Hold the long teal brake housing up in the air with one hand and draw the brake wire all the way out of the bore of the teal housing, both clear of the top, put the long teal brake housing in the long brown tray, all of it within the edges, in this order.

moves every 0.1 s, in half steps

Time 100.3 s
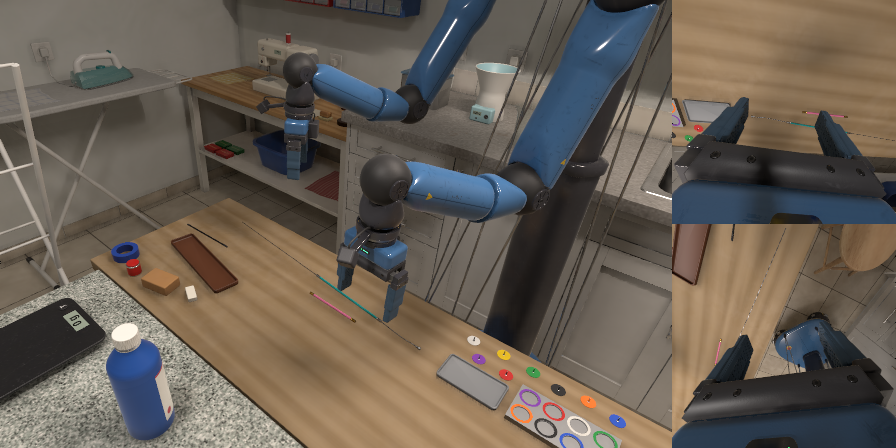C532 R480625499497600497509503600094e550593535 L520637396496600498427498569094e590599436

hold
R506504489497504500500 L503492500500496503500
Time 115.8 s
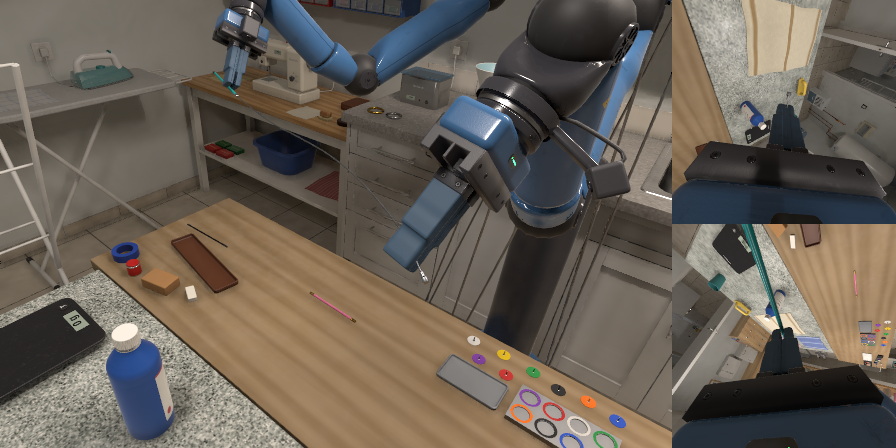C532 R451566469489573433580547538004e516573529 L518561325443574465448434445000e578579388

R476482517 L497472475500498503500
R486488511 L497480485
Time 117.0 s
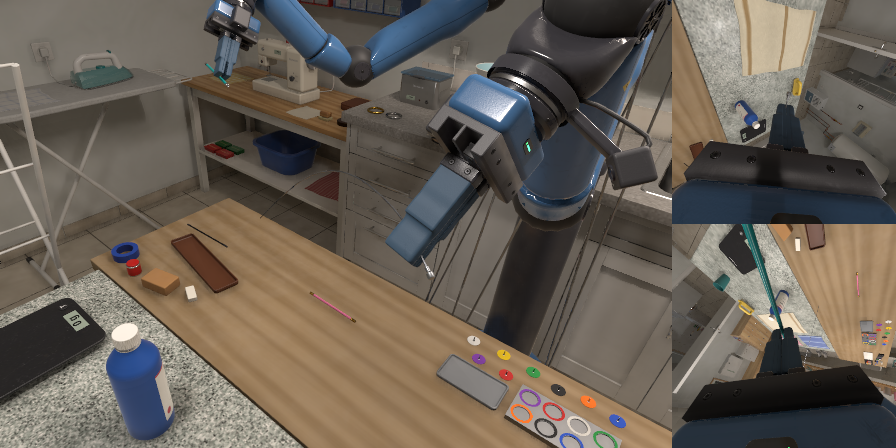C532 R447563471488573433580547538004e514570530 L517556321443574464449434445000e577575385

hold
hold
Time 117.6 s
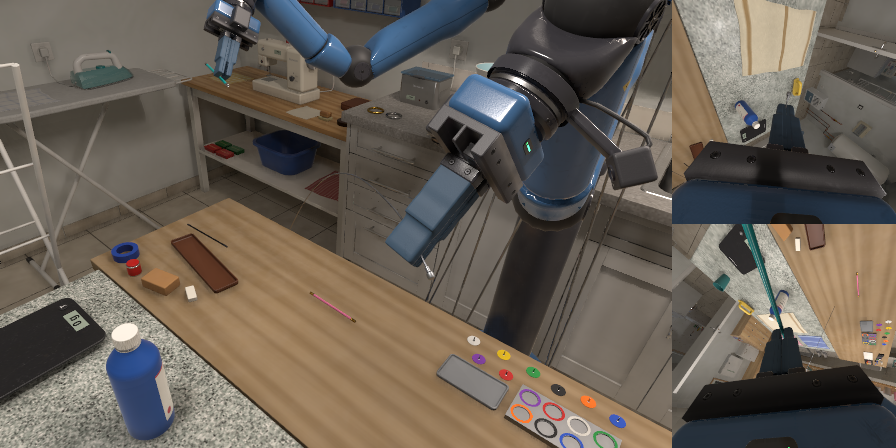C532 R447563471488573433580547538004e514570530 L517556321443574464449434445000e577575385

hold
hold
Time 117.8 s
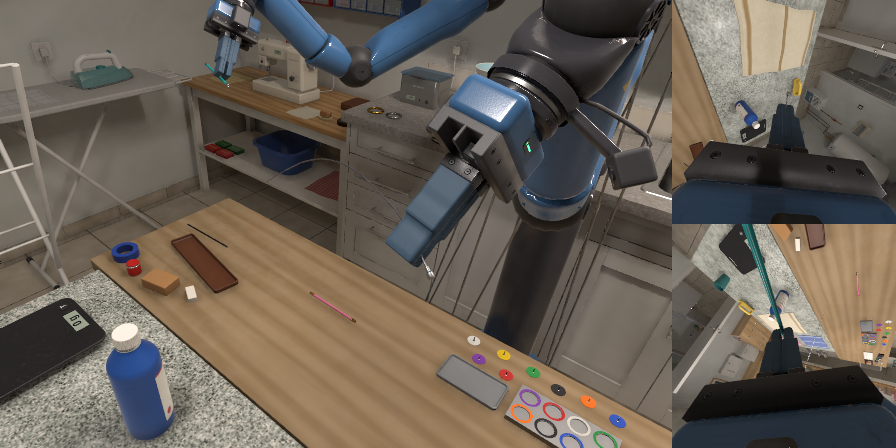C532 R447563471488573433580547538004e514570530 L518556321443574464449434445000e577575385

hold
hold
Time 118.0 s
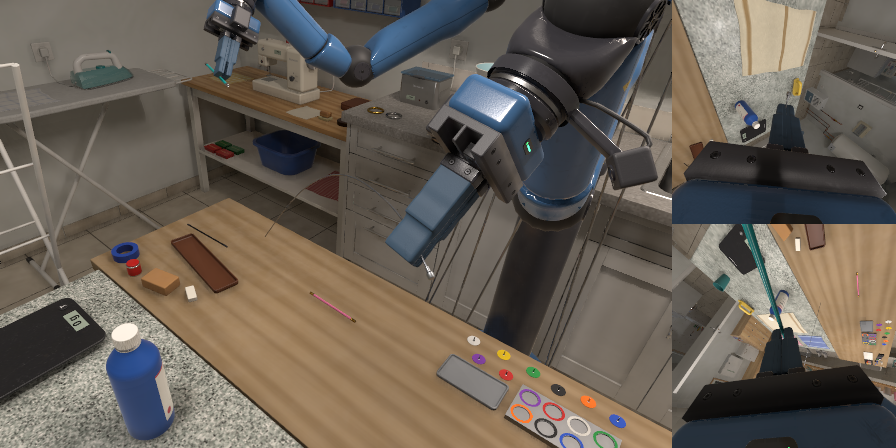C532 R447563471488573433580547538004e514570530 L518556321443574464449434445000e577575385

hold
R498504499500498500500 L499504520499498502500
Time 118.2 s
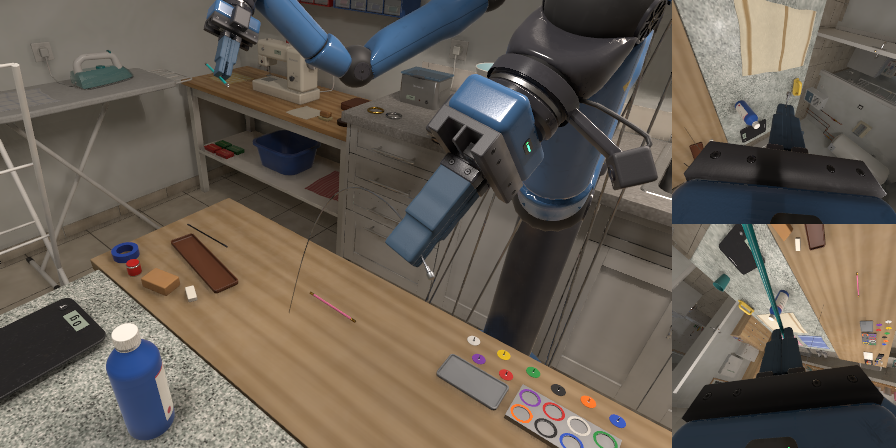C532 R447563471488573433580547538004e514570530 L517556321443574464449434445000e577575385

R497512495 L497510542497496503500
R493518492499496502500 L494518562496494505500
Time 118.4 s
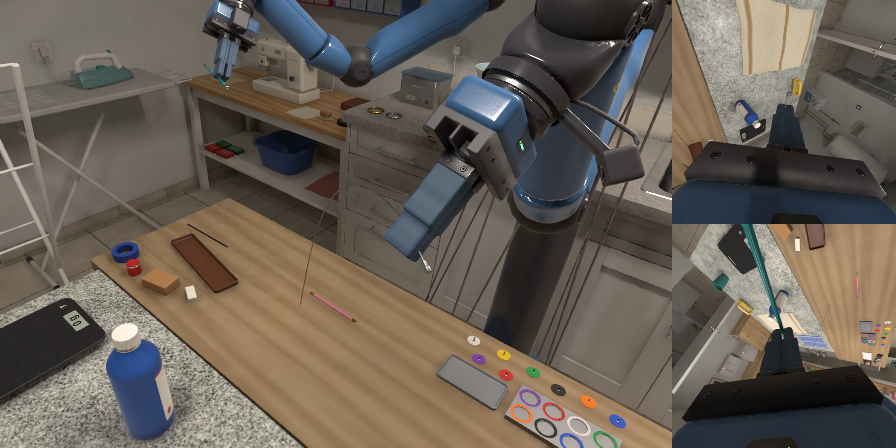C532 R447564471489573433579547539004e514570530 L517557325442573463451433445000e577579388

R492522491499494504500 L493520579496492505500
R490526490499494504500 L493524592496490505500
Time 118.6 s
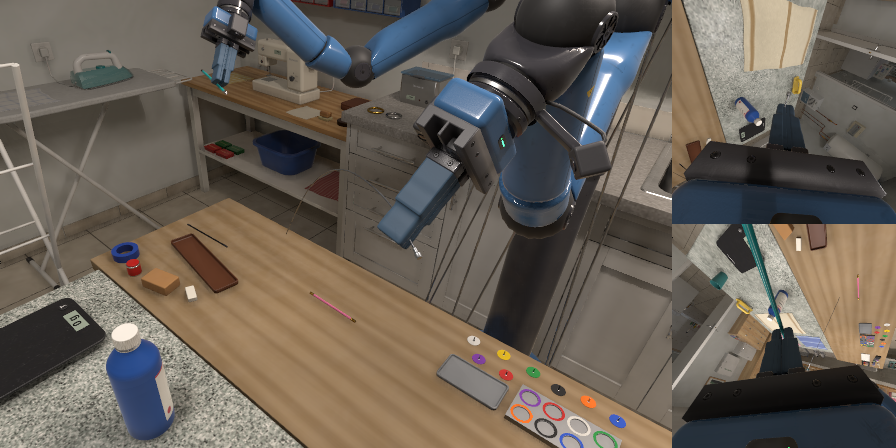C532 R446567469490573432578548540004e514570530 L517560334442571460454431444000e576584394

R490530487497496503500 L492528599495488506500
R490530487497494503500 L491530603497488507500
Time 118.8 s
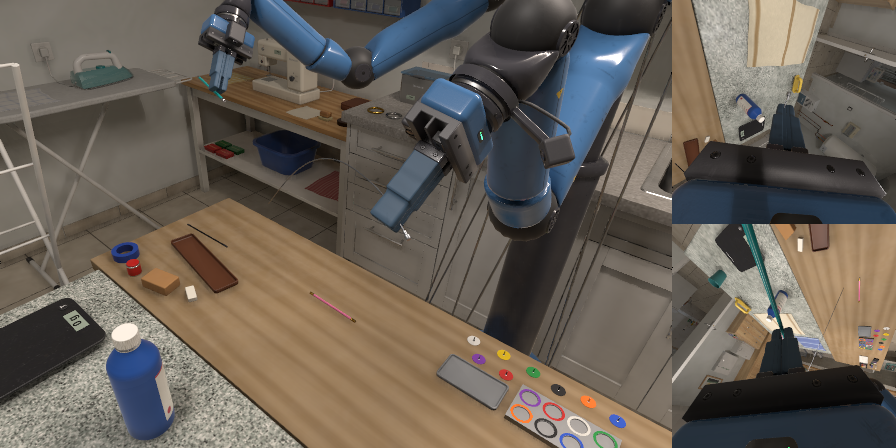C532 R444570468490572431576550541004e514571530 L516563344442569456458429444000e576591402

R490528487499494504500 L491530603498488506500
R490528487499494504500 L492530602499488504500
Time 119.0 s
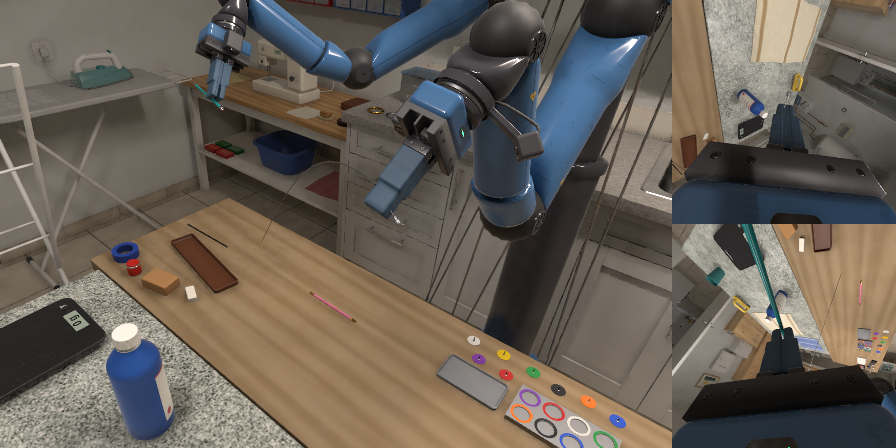C532 R443574466491572431575551543004e514571529 L515566356443567452463427443000e576597411

R491530485499494504500 L492530602501488506500
R490530487497494503500 L492530602501488506500
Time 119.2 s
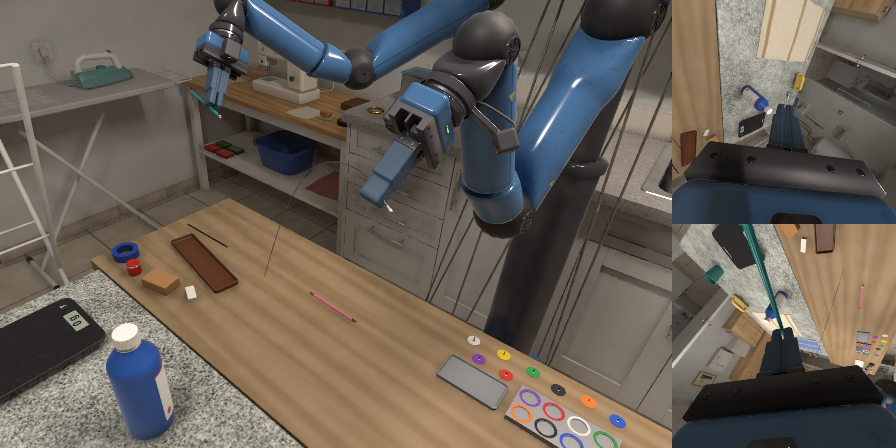C532 R442577465492571430573552545004e515571529 L514569367444565449467426441000e577602420

R490530487497494503500 L494532603500488503500
R490528487499494504500 L496538600501488498500
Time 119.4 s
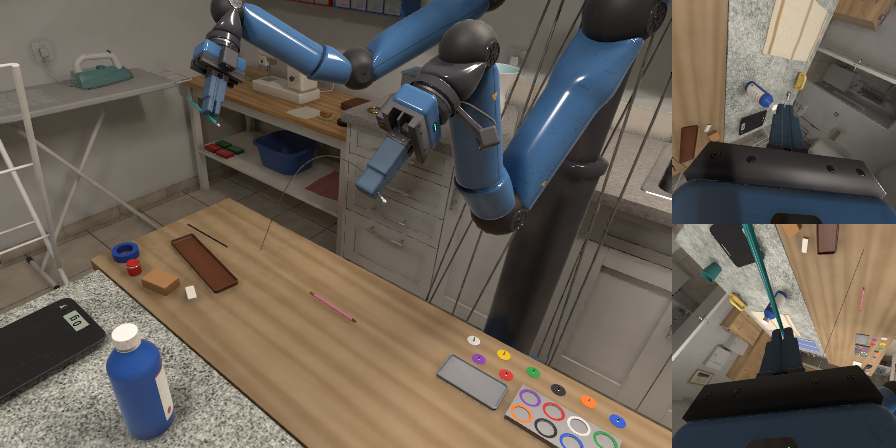C532 R441581463493571429571553546004e515571529 L513573378445564446471425440000e578605429

R490528487499494504500 L500544598501488496500
R490528487499494504500 L504554593502488494500
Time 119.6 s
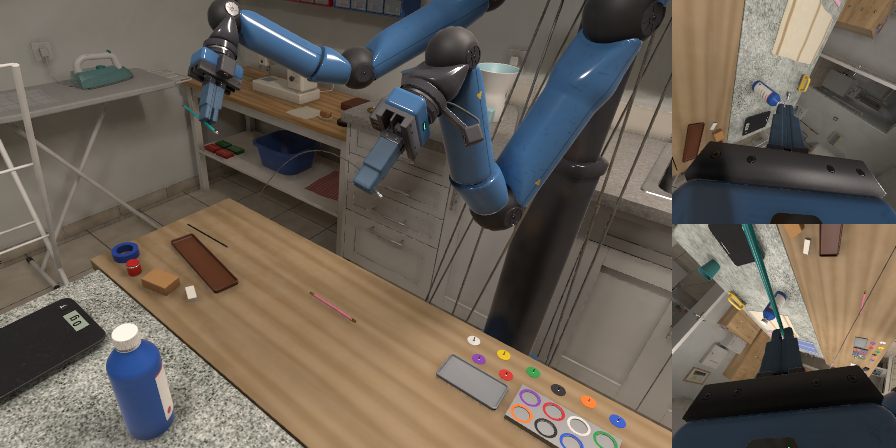C532 R440584462494570429569554548004e514570528 L513578389449565444473426439000e581608437

R491530485499494504500 L509564587503490490500
R491530485500494503500 L512574577503494487500
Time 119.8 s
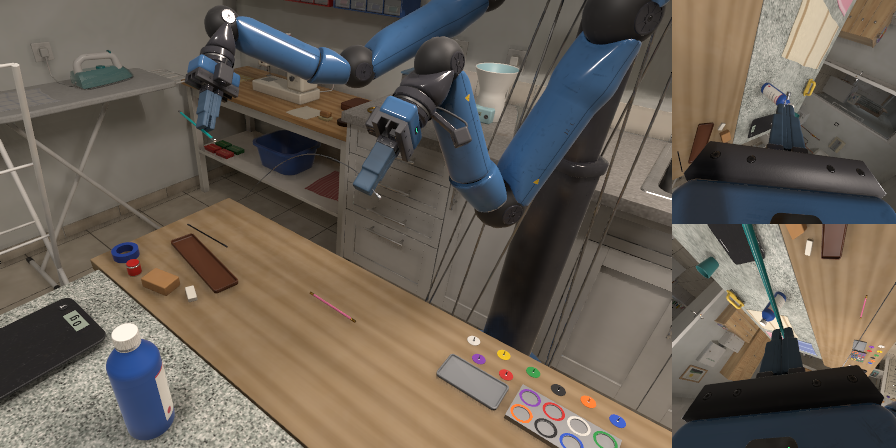C532 R439587460494570429567556549004e514569528 L514585399454567443473427437000e586611443

R491530485499494502500 L517582568503496487500
R491528485497494503500 L522590556504498485500
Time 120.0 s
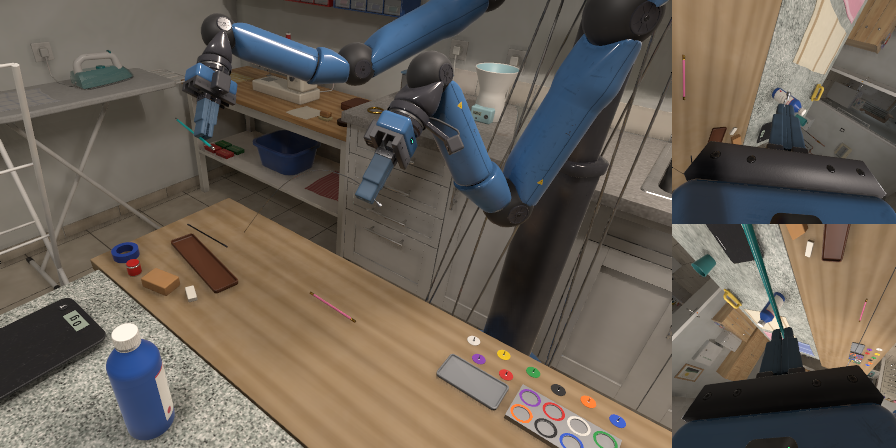C532 R438591459496570428566556551004e513567527 L516594407458570442470429436000e592613447

R490528487499494504500 L527596543503500484500
R490530487499494504500 L531602528504502483500
